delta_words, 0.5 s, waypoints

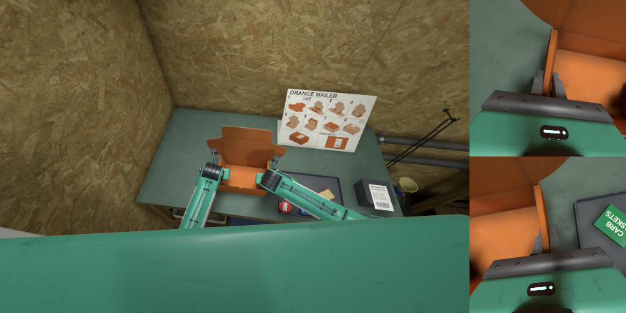R 154 820 394, 7 88 47, 99 -1 -13, 9. L -72 806 420, 6 88 47, 99 0 -13, 18. Base. Head -3 58. Camera 852, 0 84 54, 100 0 0

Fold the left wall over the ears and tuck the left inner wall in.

R left 3 down 8 near 1 tipnear 1 close 9 L left 4 down 5 away 2 tipleft 1 close 7 B500500500 E500500
